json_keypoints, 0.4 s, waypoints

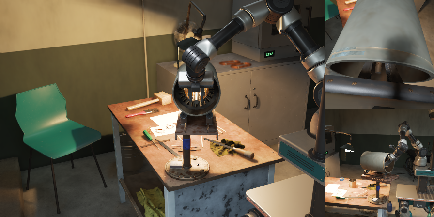R 397 339 364, 58 -31 -75, -46 -89 0, 32. Camera -844 960 868, 87 -33 -37, -37 -93 -4
{"arm": {"points": [327.5, 375.8, 454.3, 409.5, 362.2, 363.9, 385.4, 315.9, 364.0]}}

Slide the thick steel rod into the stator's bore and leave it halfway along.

{"arm": {"points": [247.3, 417.4, 484.6, 329.4, 403.7, 394.3, 305.3, 357.4, 394.4]}}
